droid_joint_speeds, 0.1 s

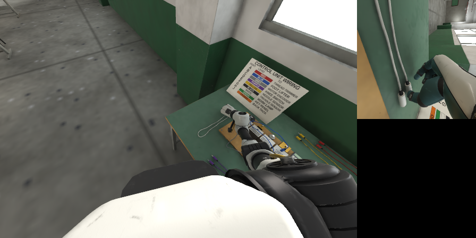R joints 16 29 34 -71 21 32, 514 -504 20, 43 -53 -73, 77 64 -1, 17, tips 15 24 125, 15 69 126, 6 44 74, -10 41 67, -22 39 60. Torso joints 452. Base. Head -12 57. Camera 59 -20 781, 53 -11 -84, -21 -98 0

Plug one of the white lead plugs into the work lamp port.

[-0.01, -0.04, 0.00, 0.04, -0.03, -0.07, 0.82, 0.000, 0.000, 0.000, 0.000, 0.000, 0.000, 0.000, 0.000, 0.000, 0.000, 0.000, 0.000, 0.000, 0.000, 0.000, 0.000, 0.000, 0.000, 0.00, 0.00, 0.00]
